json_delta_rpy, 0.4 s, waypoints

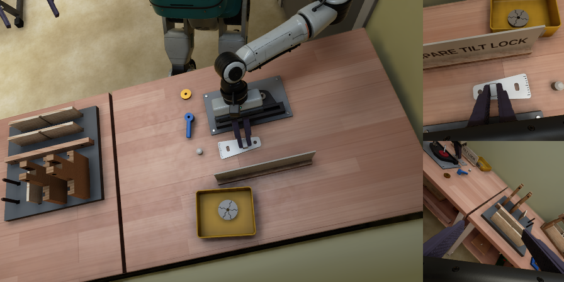R 333 -396 236, 71 44 -54, 69 -60 42, 128. L 577 272 24, 39 15 -91, 36 -93 0, 15. Base. Camera 867 347 867, -31 -19 -93, -17 97 -14

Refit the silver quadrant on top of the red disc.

{"left": {"position": {"x": -105.9, "y": 1.4, "z": 110.2}, "grip": 0.00}, "base": {"forward": -0.2, "left": 0.0, "turn_left": 0.0}}
